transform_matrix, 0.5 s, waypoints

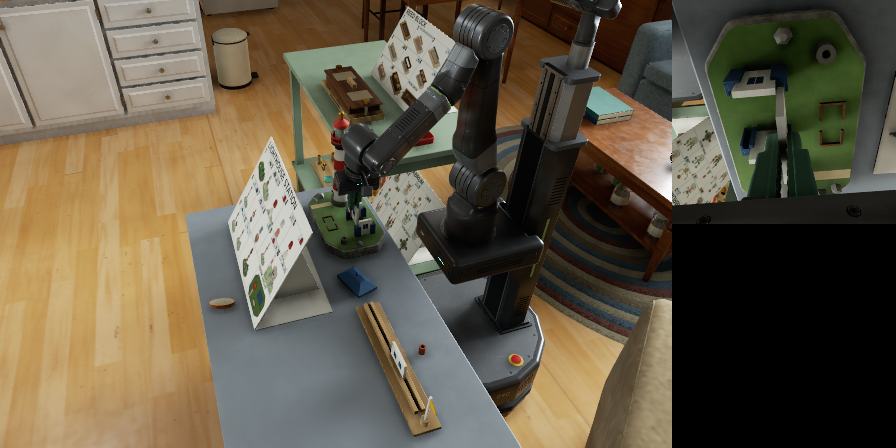R 413 -35 852, 0 -21 -98, 100 0 0, 5. Base. Camera 814 1058 1739, -24 -74 -63, -95 31 -1
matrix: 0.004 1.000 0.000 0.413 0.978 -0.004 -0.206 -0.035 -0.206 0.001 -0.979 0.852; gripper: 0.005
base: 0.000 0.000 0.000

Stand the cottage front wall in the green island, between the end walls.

matrix: 0.004 1.000 0.001 0.413 0.979 -0.003 -0.206 -0.035 -0.206 0.002 -0.979 0.839; gripper: 0.000
